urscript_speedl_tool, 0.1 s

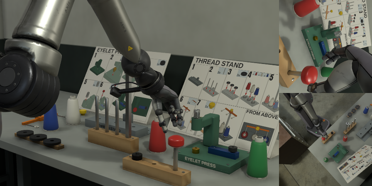R 83 308 1086, 30 94 -17, 50 0 86, 56, tips 13 5 105, 20 74 106, 5 74 105, -8 34 55. Base. Camera 461, 0 20 98, 100 -1 0

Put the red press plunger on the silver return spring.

speedl(in_tool([0.001, 0.002, 0.071, 0.00, 0.00, 0.00]), a=5)
rq_move(76)
set_thumb([0.000, 0.000, 0.000])
set_index([0.000, 0.000, 0.000])
set_middle([0.000, 0.000, 0.000])
set_ring([0.000, 0.000, 0.000])
set_base([0.000, 0.000, 0.00])
